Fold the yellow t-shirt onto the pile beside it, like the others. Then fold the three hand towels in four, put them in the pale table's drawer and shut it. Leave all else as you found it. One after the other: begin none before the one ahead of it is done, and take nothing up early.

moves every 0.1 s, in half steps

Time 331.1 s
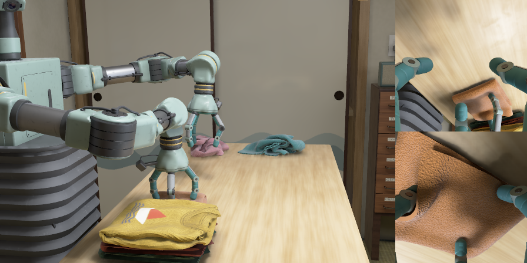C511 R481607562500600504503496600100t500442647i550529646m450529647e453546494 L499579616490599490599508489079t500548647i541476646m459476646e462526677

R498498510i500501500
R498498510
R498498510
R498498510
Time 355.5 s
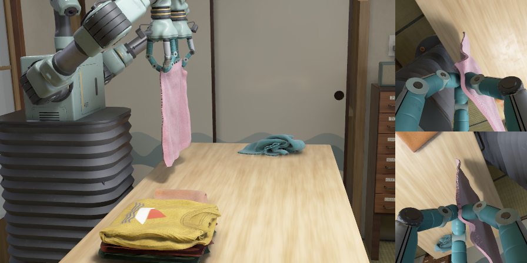C511 R474522617501600509465492593002t500490642i508503642m493501642e444489553 L483522675502600509598500482002t500511644i507496643m493496642e474482737

hold
hold
hold
hold
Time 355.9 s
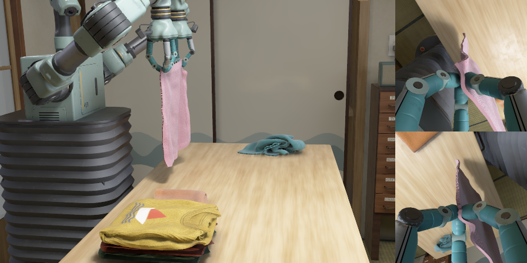C511 R474522616501600509465492593002t500490642i508503642m493501642e444489553 L483522674502600509598500482002t500511644i507496643m493496642e474482737

hold
hold
hold
hold
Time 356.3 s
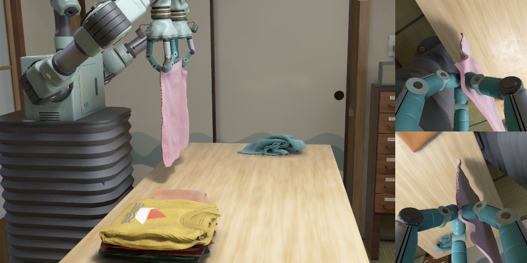C511 R474522617501600509465492593002t500490642i508503642m493501642e444489553 L483522675502600509598500482002t500511644i507496643m493496642e474482737

hold
hold
hold
hold
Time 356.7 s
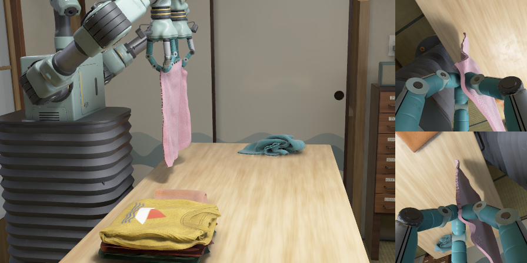C511 R474522616501600509465492593002t500490642i508503642m493501642e444489553 L483522675502600509598500482002t500511644i507496643m493496642e474482737

hold
hold
hold
hold
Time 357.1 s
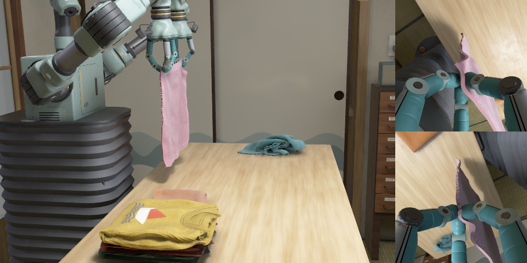C511 R474522616501600509465492593002t500490642i508503642m493501642e444489553 L483522675502600509598500482002t500511644i507496643m493496642e474482737

hold
hold
hold
hold
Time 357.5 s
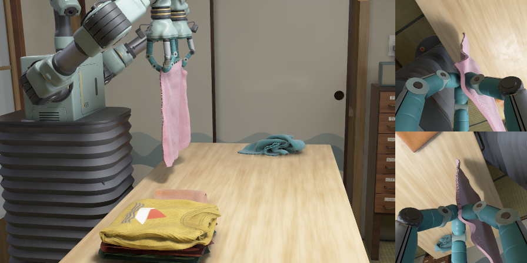C511 R474522616501600509465492593002t500490642i508503642m493501642e444489553 L483522675502600509598500482002t500511644i507496643m493496642e474482737

hold
R494500501 L494500501
R491502500 L491502500
R486504498 L487504499
R483506497 L485506500
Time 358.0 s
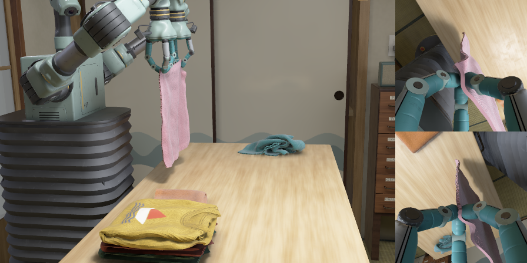C511 R473523616501600509464492593002t500490642i508503642m493501642e444489553 L482523674502600509598500482002t500511644i507496643m493496642e475482737

R479508496 L482508499
R475510498 L480510500
R472512497 L476512500
R470514496 L473514499500502500500
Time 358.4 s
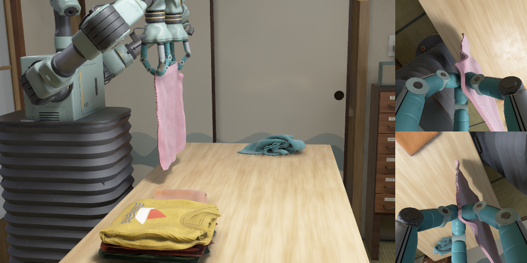C511 R469525616501600509465492593002t500490642i508503642m493501642e443491551 L479525674502600509598500482002t500511644i507496643m493496642e475484737

R467516495 L471518498
R464518494500502500500 L468520497
R462522493 L468524497
R461526491 L465526496
